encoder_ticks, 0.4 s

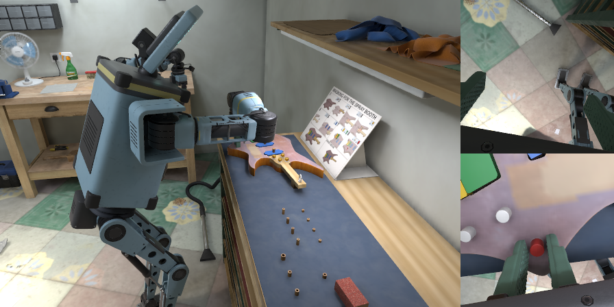R joints 107 15 -88 96 84 -91 98, 462 -13 68, 0 0 -100, -31 -95 0, 22. L joints 135 83 -96 121 -80 101 -142, 374 415 191, 1 0 -100, -2 -100 0, 110. Torso joints 436. Base. Camera -231 -1155 711, 44 77 -46, 86 -50 -2
3266,2222,1043,3139,3004,1018,3166,22,3580,2997,954,3426,1133,3198,428,110,436,0,0,2048

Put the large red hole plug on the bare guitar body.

3339,2222,1108,3153,3084,942,3183,22,3580,2997,954,3426,1133,3198,428,110,436,0,0,2048
